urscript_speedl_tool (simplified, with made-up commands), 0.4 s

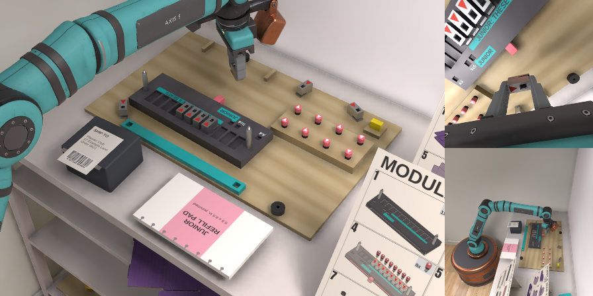R 26 894 1134, 7 100 3, -33 0 94, 34. Camera 1820, -1 71 70, 100 1 0

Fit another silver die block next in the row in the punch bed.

speedl(in_tool([0.247, -0.051, -0.008, 0.13, 0.01, 1.72]), a=5)
rq_move(194)
